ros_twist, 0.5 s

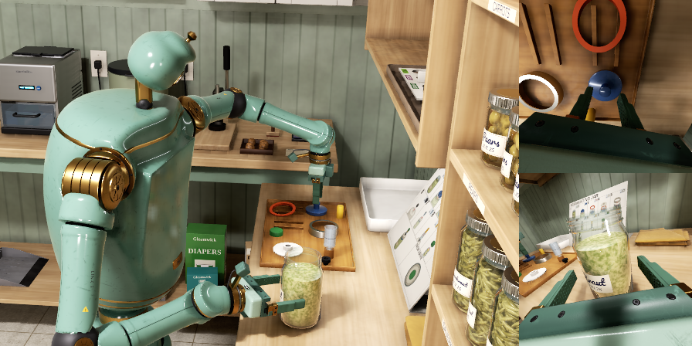R 436 -31 83, 75 65 -10, 66 -75 1, 110. L 391 600 58, 1 0 -100, -1 100 0, 45. Base. Camera 710 -1368 901, -24 90 -36, 96 26 3

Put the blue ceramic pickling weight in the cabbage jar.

right_twist: {linear: {x: 0.065, y: 0.056, z: -0.008}, angular: {x: 0.00, y: 0.00, z: 0.00}}
right_gripper: {position: 0.110}
left_twist: {linear: {x: 0.000, y: 0.000, z: -0.037}, angular: {x: 0.00, y: 0.00, z: 0.00}}
left_gripper: {position: 0.045}
cmd_vel: {linear: {x: 0.000, y: 0.000}, angular: {z: 0.000}}
